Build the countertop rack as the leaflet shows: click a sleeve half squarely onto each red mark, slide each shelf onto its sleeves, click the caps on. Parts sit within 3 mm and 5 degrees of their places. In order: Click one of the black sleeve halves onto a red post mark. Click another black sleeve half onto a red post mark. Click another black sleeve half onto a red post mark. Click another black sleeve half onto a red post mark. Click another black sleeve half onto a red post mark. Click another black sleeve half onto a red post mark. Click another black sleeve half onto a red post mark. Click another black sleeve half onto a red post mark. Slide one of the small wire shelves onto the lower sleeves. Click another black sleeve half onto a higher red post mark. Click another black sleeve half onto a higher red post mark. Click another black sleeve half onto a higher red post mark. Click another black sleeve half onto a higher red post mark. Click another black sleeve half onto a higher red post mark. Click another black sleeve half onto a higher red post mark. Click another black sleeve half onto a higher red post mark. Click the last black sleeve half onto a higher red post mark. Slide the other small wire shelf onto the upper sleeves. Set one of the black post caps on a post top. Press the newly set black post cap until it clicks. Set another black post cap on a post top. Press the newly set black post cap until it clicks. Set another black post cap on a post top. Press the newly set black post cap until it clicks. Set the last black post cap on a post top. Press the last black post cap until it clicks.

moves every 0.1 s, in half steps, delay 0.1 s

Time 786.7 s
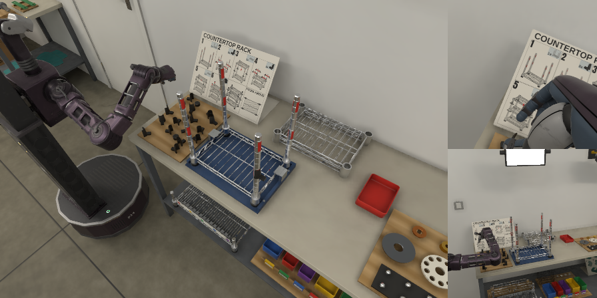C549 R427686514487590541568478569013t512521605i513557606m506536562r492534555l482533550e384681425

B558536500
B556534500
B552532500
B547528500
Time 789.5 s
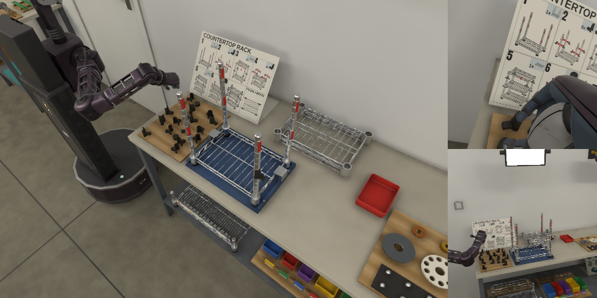C549 R429701514488595530586495551013t512521605i513557606m506536562r492534555l482533550e357682466

R518504403477528508500
R521496415474530507500e495440503
R522488431474530507500e503430508
R522480445474530507500
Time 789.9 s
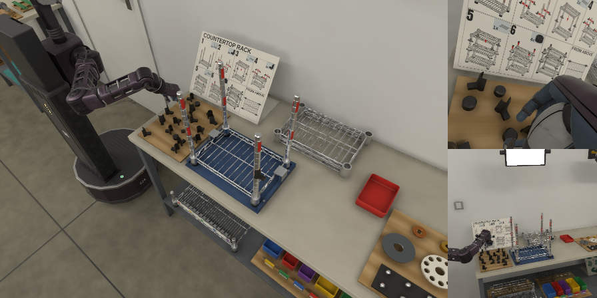C549 R433701494487598517594507533013t512521605i513557606m506536562r492534555l482533550e353673465

R521476455474530507500
R520476465473528506500
R520476473473528506500
R519476481471526507500e526440526
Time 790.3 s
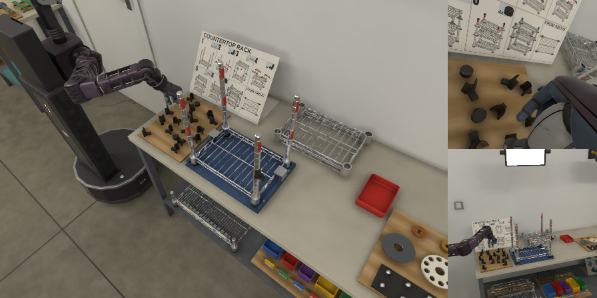C549 R437697484485599502598515511013t512521605i513557606m506536562r492534555l482533550e355661468

R520478487470526505500e526430533
R521482491467526505500e533436536
R523488495467524505500e538452537
R527496497467522505500e544454543
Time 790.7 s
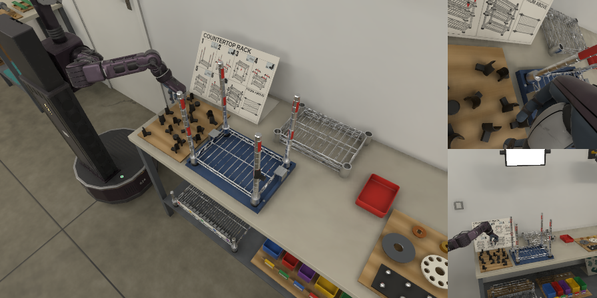C549 R441693481479597485598519490013t512521605i513557606m506536562r492534555l482533550e361649474

R531506499467520505500e549454549
R532518501464516504500e555468548
R534530502463514502500e559486547
R539542498461512499500e568492554
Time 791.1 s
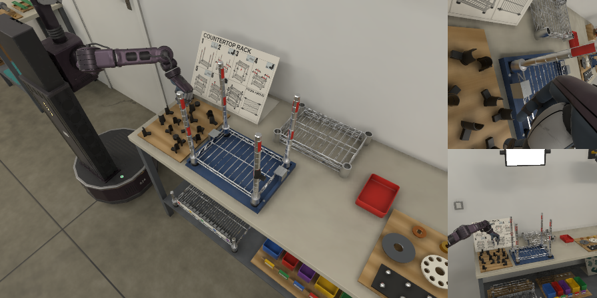C549 R447694479473590466594518473013t512521605i513557606m506536562r492534555l482533550e370640483

R544552498460510497500e572502556
R547562496462508496500e578524550
R547566496465506497500e575544542
R540560496469504496500e565546539
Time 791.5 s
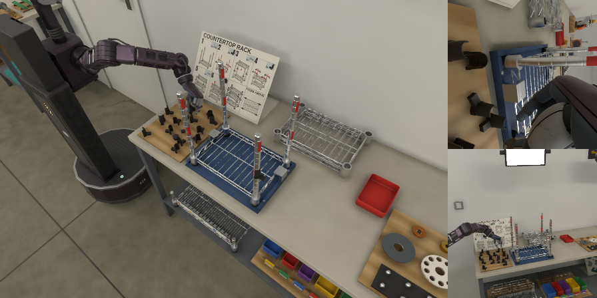C549 R456705478471579446592508462013t512521605i513557606m506536562r492534555l482533550e384641493

R531550497473502496500e553538537
R516528499e530520524
hold
R498498501499500498500
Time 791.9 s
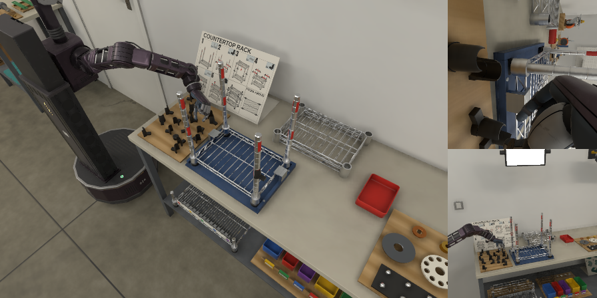C549 R462714477471571435592501460013t512521605i513557606m506536562r492534555l482533550e394648500

hold
hold
R501524497
R500548493
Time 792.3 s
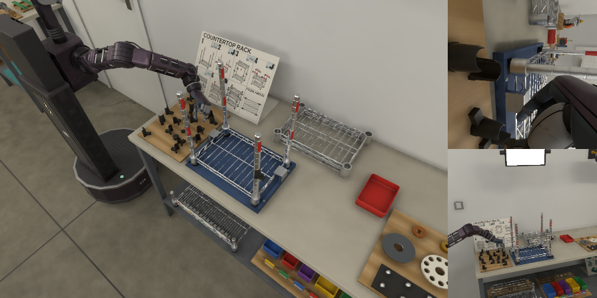C549 R462714476472570435592500460013t512521605i513557606m506536562r492534555l482533550e395648500

R500560493
R501552494
R499538498
R498524501
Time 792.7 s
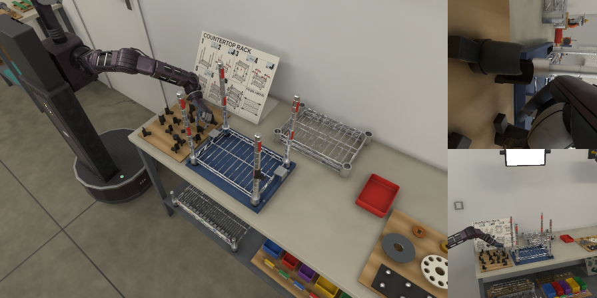C549 R462725475472570435592500460013t512521605i513557606m506536562r492534555l482533550e397654500

R498512501
hold
hold
hold
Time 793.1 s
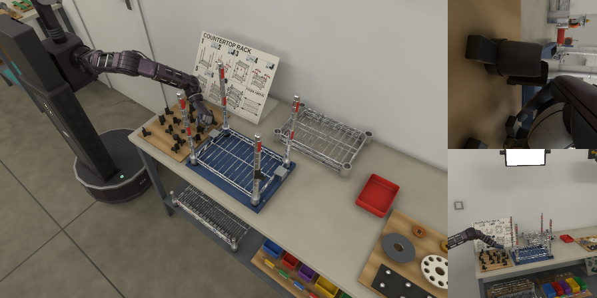C549 R462727475472570435592500460013t512521605i513557606m506536562r492534555l482533550e398657499

hold
hold
R499496503
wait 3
Rt500505500i500493500
hold
Rt500505500i500492500
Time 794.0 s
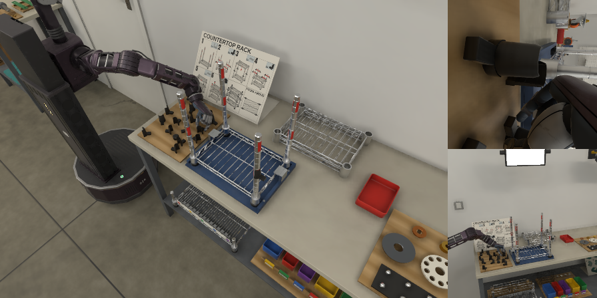C549 R462727475472571435592500460012t512522605i513556606m506536562r492534555l482533550e398657499

Rt500505500i501493500
Rt500505500i501493499
Rt501503499i501494498
Rt501507497i502491496m500500498r500501498l500500498
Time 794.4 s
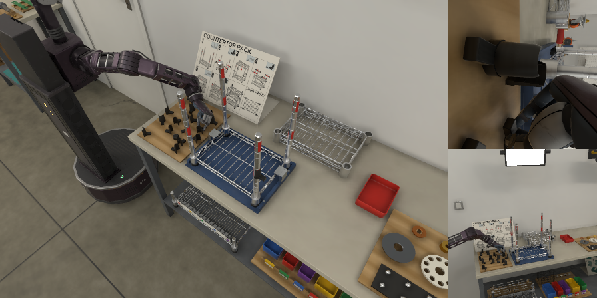C549 R462727475472570435592500460004t512526605i513549607m506536562r492534555l482533550e398657499

Rt501509497i501490496m500500497r500500497
Rt501511497i501490497
Ri501491497m500500497r500500498l501500498
Rr500500498
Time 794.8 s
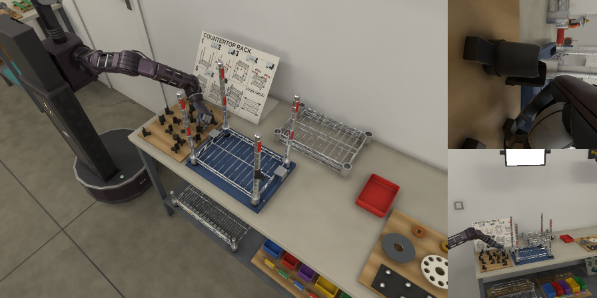C549 R462727475472570435592500460003t512526604i513548606m506537560r492534553l482533548e398657499

hold
Rt502509498m500500497r500500498l500500498
R498494501
R498468501
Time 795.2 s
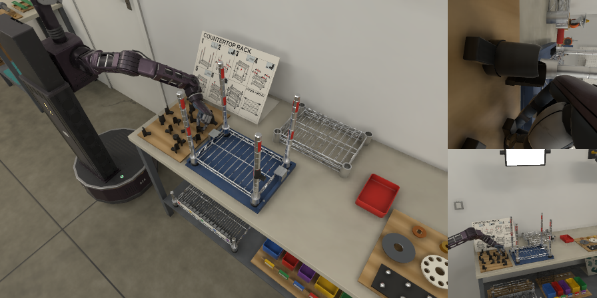C549 R462727475472571435592500460003t512526605i513548606m506537556r492534550l483533546e398657499

R498440501t502510497m500501498r499501498l500501498
R497426499t500503499i500497499
R496428493501496502500t500502499i500498499m500501500l500501499
R495442482503488505500t499500501i499501501m500499508r500499507l500499506
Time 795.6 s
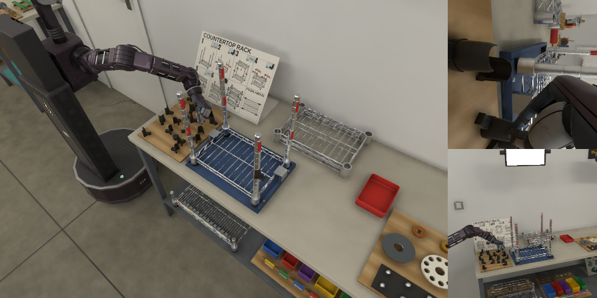C549 R462716475472571435592500460000t513532603i514542604m506538554r491534548l482534544e396651500

R493456471506480506500t500501501i500500501
R488464460507472507500t500502501r500500506
R483466452510466508500t500504500
R481468448510464508500t500505500i500499500
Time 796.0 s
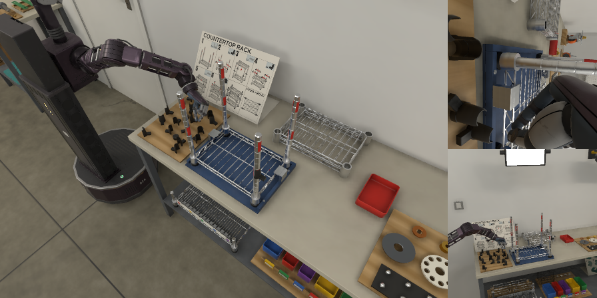C549 R461707468479572434597506475000t513532605i514543605m506536562r492534555l482533550e389643496

R486476459508470505500t500502499
R492488481504484502500t501505498i501495498m500500499r500500499l500500499
Ri501494498m500500498r500500497l500500498
Rm500500497
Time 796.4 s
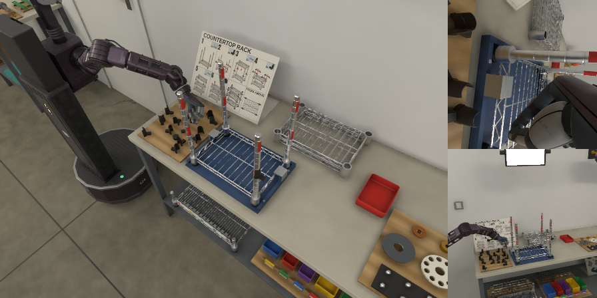C549 R459703461488575435599510492000t513534604i514543605m506537561r492534555l482533550e380639491

R499500503500500500500t500505499
R499504506t500502499i500499499l501500499
R500512507t500495500i499507500m500500502r500500501l501500501
R501512509t500489500i498514500m500500503r500500502
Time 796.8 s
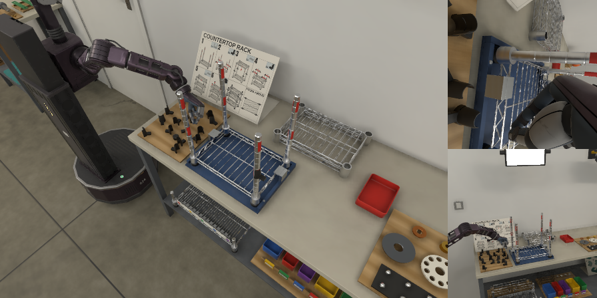C549 R459704462488575435599510493000t512533604i514543605m506537559r492534553l482533548e380639491

Rt500488500i499514500
Rr500500502l500500501
Rt500496500
hold
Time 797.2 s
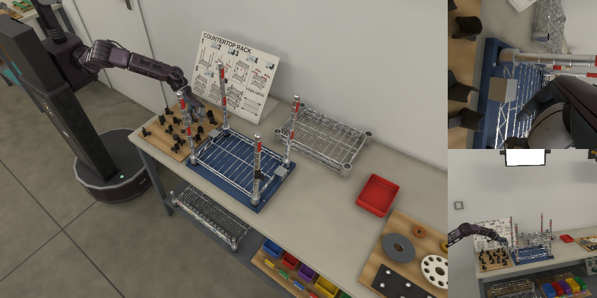C549 R459705462488575435599510492012t512522604i513557605m506537562r492534555l482533550e381640491

R498496501
R498488501e503490501
R498472501e503476501
R499456503e503462501
R498446504e500456500
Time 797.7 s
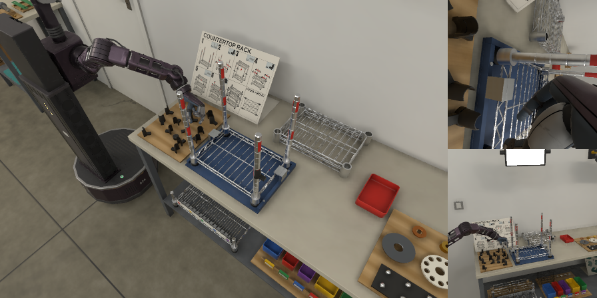C549 R459703462488575435599510492014t512521604i513558605m506537562r492534556l482533550e381637491

R498446501e500454500
R498450501e502456499
R499450503e503456501
R499452503e503458501
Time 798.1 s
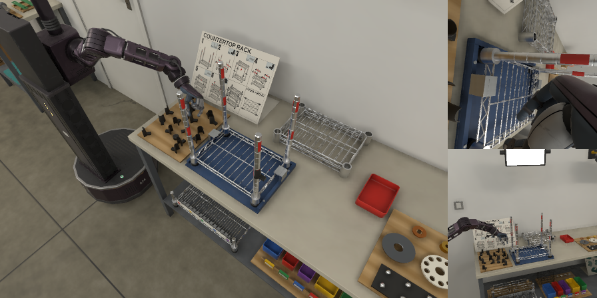C549 R459692462488575435599510492014t512521604i513558605m506537562r492534556l482533550e380628491

R499456503e503460501
R498458501e503460498
R498456501e503458498
R499454503e504458500
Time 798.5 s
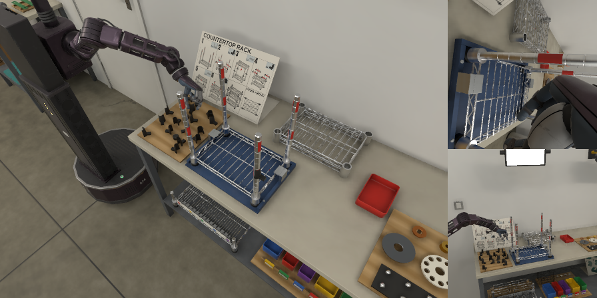C549 R459683462488575435599510492014t512521604i513558605m506537562r492534556l482533550e380619491

R499462503e504462500
R499474503e507472500
Re504488500
hold
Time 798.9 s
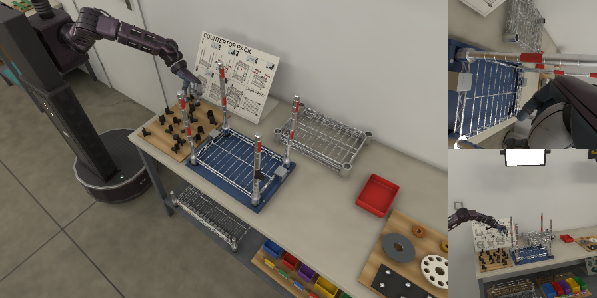C549 R459676462488575435599510492014t512521604i513558605m506537562r492534556l482533550e381611491

hold
hold
hold
R500528514496500498500
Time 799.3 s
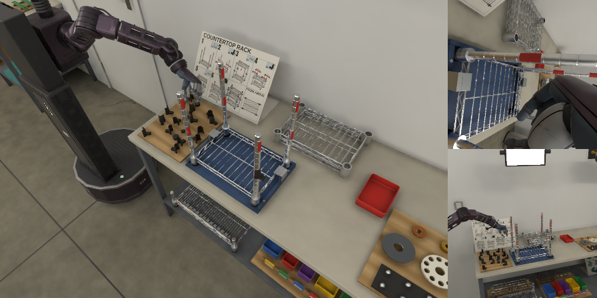C549 R459676462488575435599510492014t512521604i513558605m506537562r492534556l482533550e381610491

R502562525494500494500
R506594534493500493500
R506606539493500493500
R506612542493498493500
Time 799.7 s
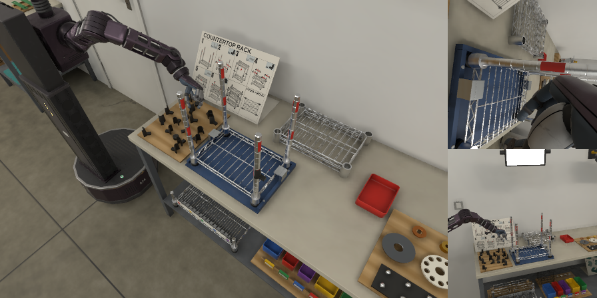C549 R460689467490573432600506492014t512521604i513558605m506537562r492534556l482533550e385615491

R503610541495498492500
R501596535496498493500
R501574528497500495500
R500540514498500497500
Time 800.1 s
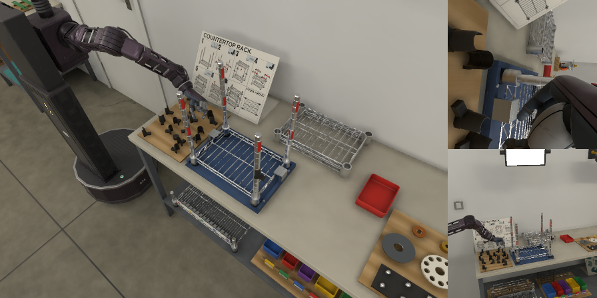C549 R461710474494571430600501493014t512521604i513558605m506537562r492534556l482533550e393629492

hold
R497500502
hold
hold
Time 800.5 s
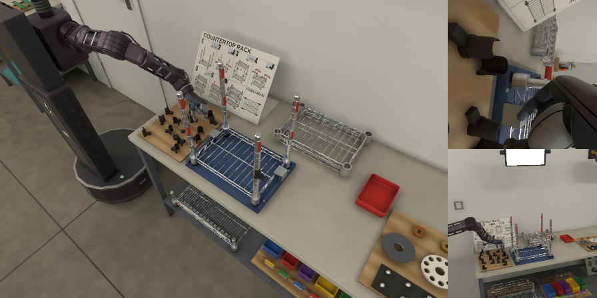C549 R461713475495570429600500493014t512521604i513558605m506537562r492534556l482533550e395633492

R501524502500502500500
R501550502500504500500
R501562502
R498554501500502500500
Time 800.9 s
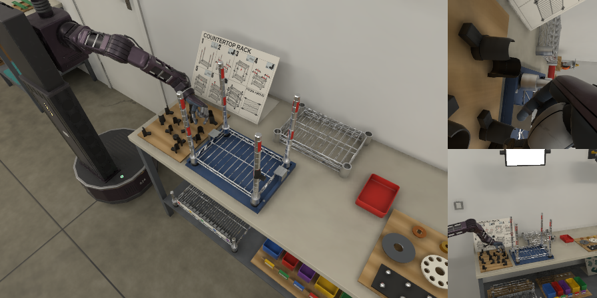C549 R461720475494570429600500491014t512521604i513558605m506537562r492534556l482533550e396637493

R498538501
R498524501
R498512501
hold
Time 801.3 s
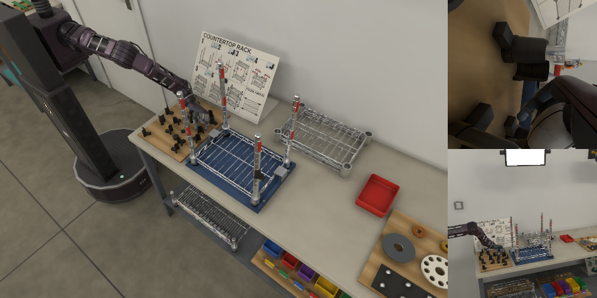C549 R461727475493571429600500491014t512521604i513558605m506537562r492534556l482533550e398644494

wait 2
Rt500505500i500496500
hold
Rt500505500
Rt500504500i500496500
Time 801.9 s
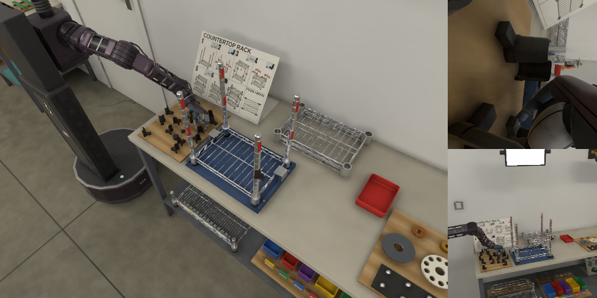C549 R461727475493571429600500491009t512524604i513555605m506537562r492534556l482533550e398644494

Rt500504500i500496500
Rt500504500i500496500
Rt500501500i500499500
Rt501504499i501496499r500500499
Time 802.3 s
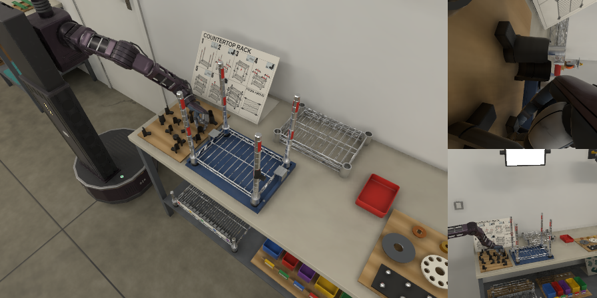C549 R461727475493571429600500491004t513528605i513552606m506537562r492534556l482533550e398644494

Rt501508497i501492497m500500497r500500497l500500498
hold
Rt500508498i501492498l501500498
Rm500500497r500500498l501500498
Rr500500498
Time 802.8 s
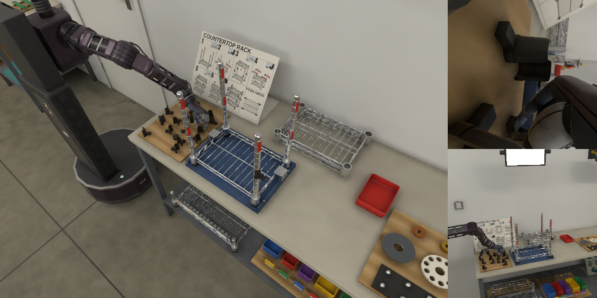C549 R461727475493571429600500491002t513529604i513551605m506537559r492534553l482533548e398644494

Rm500500497r500500498l500500498
hold
R499494503m500500497r500500498l500500498
R499470503
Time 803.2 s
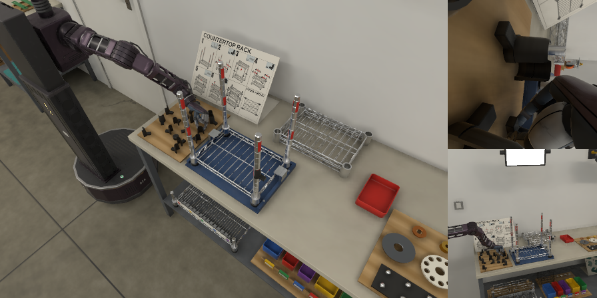C549 R461727475493571429600500491002t512529605i513551605m506537556r492533551l482533546e398644494

R499440503
R499420503500498500500
R502412503502496503500t501508497m500501499r500501499l500501499
R512412507504488507500
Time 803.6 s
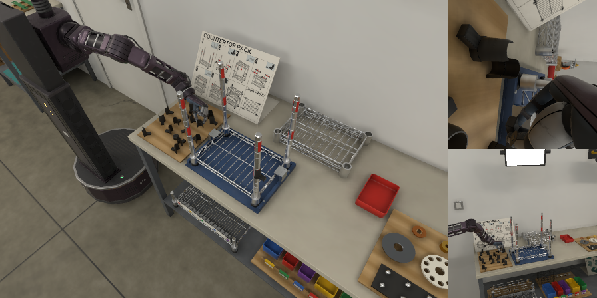C549 R462716475494571429600500492002t512529604i513551605m506537554r492533549l482533544e396637493

R521410510507478510500
R524408511506470513500
R525400510509466513500r500501499l500501499
R525402505508464509500
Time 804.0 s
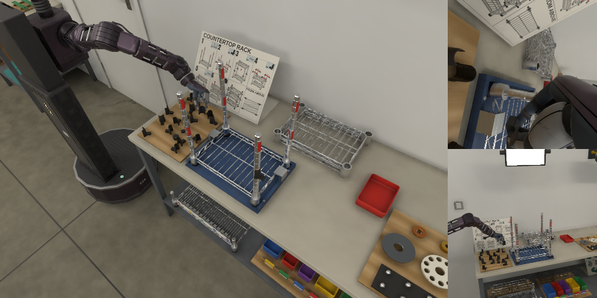C549 R466698477500573432599508508003t512529604i513551605m506538553r492534548l482534544e391624492

R523410502510462505500
R517424501510460501500
R516436502509460496500
R513454501507462493500
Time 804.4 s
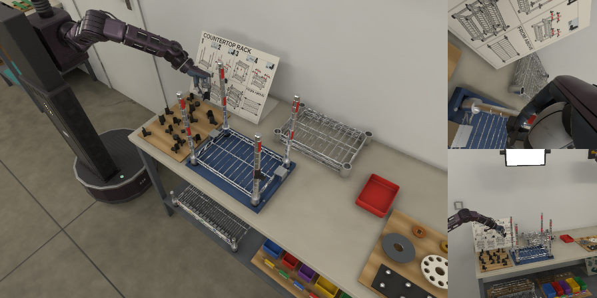C549 R471681478515578439594509534003t512529604i513551605m506538553r492535548l482535543e384614492

R513466501505462490500
R513478501501462490500
R512486500498462489500
R513492499494462487500
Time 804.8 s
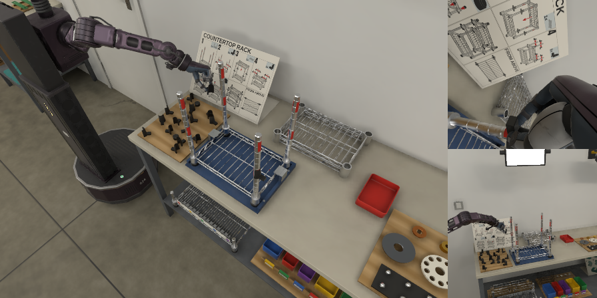C549 R474674478535578448582502557003t512529604i513551605m506538553r492535548l482535543e378616485

R513496499492464488500
R512496500491470489500
R510498501490476492500
R506498501494486494500
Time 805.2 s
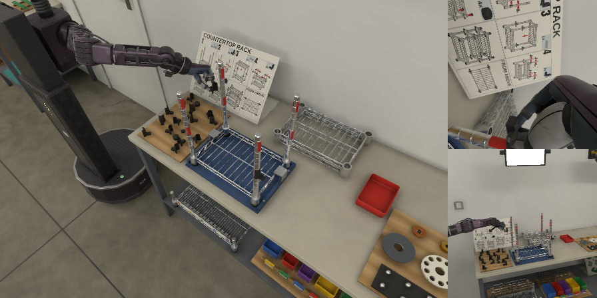C549 R478673477553572455566499576003t512529604i513551605m506538553r492535548l482535543e375630476

hold
hold
R498498504498500501500
hold
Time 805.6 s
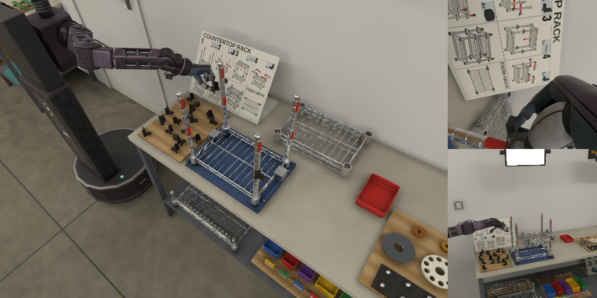C549 R478673477555571455564499577003t512529604i513551605m506538553r492535548l482535543e375632476

hold
R504526495500498500500
R508550487501496497500
R517558482
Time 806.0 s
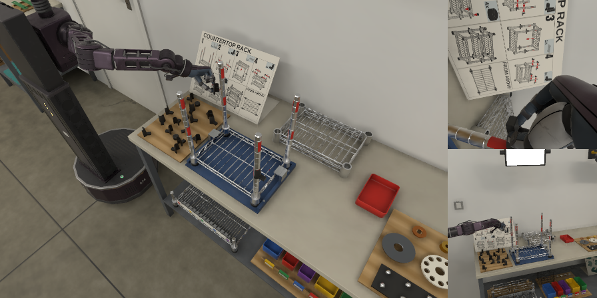C549 R479676476555571456563500578003t512529604i513551605m506538553r492535548l482535543e375633476

R520544480501498497500
R521522484500498500500
R517506489498498501500
R512498490495500503500
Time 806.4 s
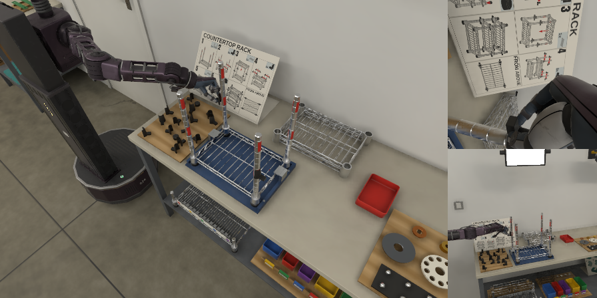C549 R483684472557570457561498579003t512529604i513551605m506538553r492535548l482535543e379643476

R511498491495500503500
R509498492495500503500t501507498i501491497r499501500
R509498492495500503500
R510500489495500503500
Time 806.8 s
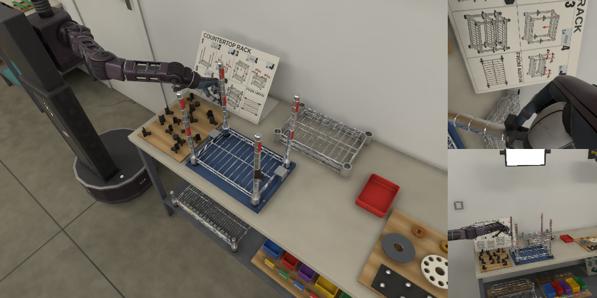C549 R485684471555570456561502579002t515529604i513551605m506538553r492536547l482535543e382644478

R511500488495500503500
R513500487t496507498
R515500483
R514502484t497508498i501493498
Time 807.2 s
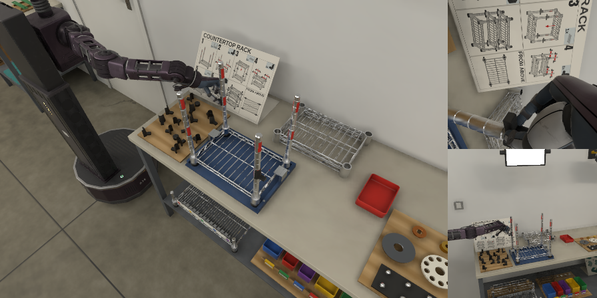C549 R486684470554571455560505580003t517528604i513550605m506538553r491536548l482535543e386646481

hold
hold
R505504490500502496500
R498504497503504493500t496508498m500500501l500500501
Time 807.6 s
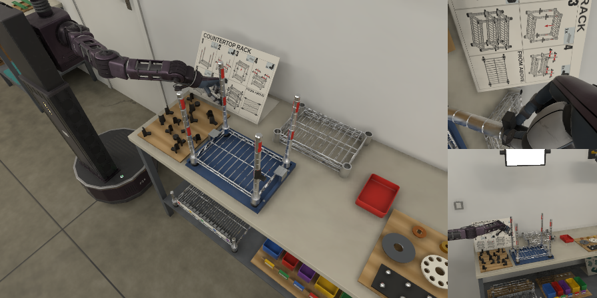C549 R486683470554571455560505580003t518528604i514550605m506538553r491536548l482535543e386646481

R494504502507504493500i500494498
R490504507507504493500t496507498
R486502511506502494500t498506498r500500501
R484502515
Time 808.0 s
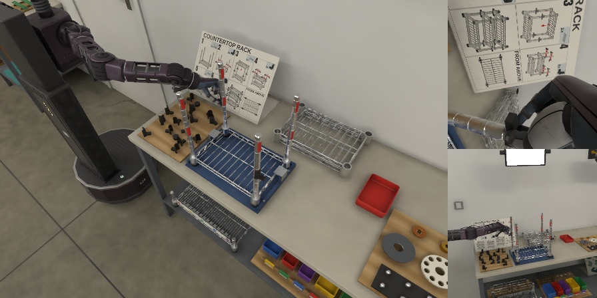C549 R485684470557570457561499579003t514529604i513552605m506538554r491536548l481535544e382645478

R485500514t502505498
Rm499499501
Rl501499501
Rt504506499
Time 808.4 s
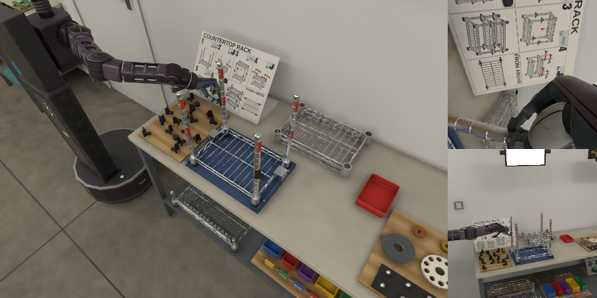C549 R483685471557570457561498579003t513528604i513551605m505537555r491536549l482535544e380644476

hold
R485494514t502503499i501497499
R470486527501502502500t499500500i500501500l500501500
R461480532502506503500t499498499i500502500
R465480527503510505500t499496500i499505500e484442501
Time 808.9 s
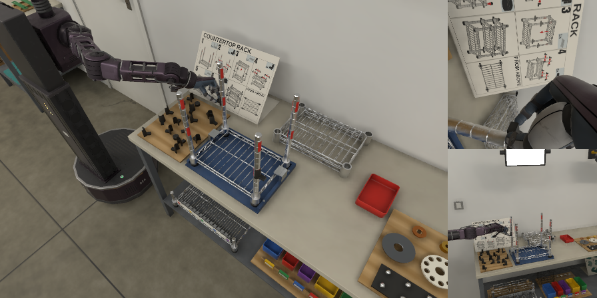C549 R481684473557570457562498579004t513528604i513551605m505537555r491536549l482534545e377641475

R476486518505514508500t500494500m500499502r500499502l500500501e497438514
R483492514508522512500i500504500m500500504r500499504l501498503e509436525
R483494511509530513500t500497500i500502500r500500503e516432535
R483496511508534516500m500500502r500500503l500500502e522432545
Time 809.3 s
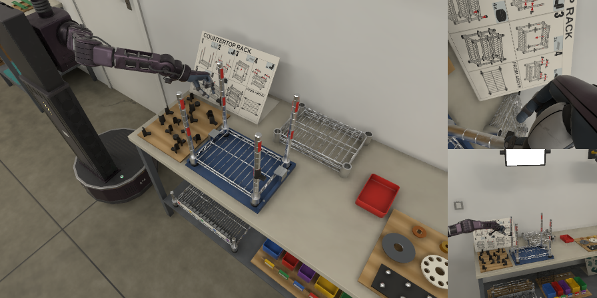C549 R475681477548575454569499572011t513523604i513556605m505536557r491535551l482534546e376627478

R482498512507536515500m500500502l500500502
R483502511504536514500l500499502
R484506513500538514500m500500502r500500501l500499502
R484512513497538514500m500500502
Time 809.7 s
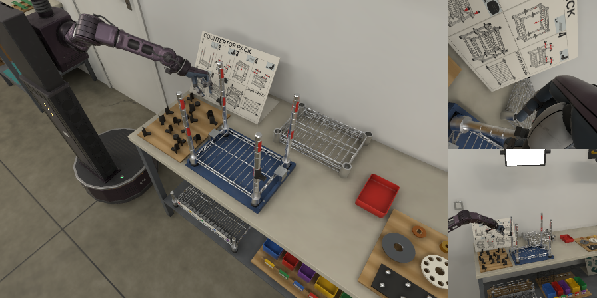C549 R471681478529581448584504554012t513522604i513558605m505536559r491535554l482533549e381613488

R484516515495538510500
R481520515493538507500m500500502r500499501e544476586
R478524517493538504500e542486583
R473528520492538503500m500501501
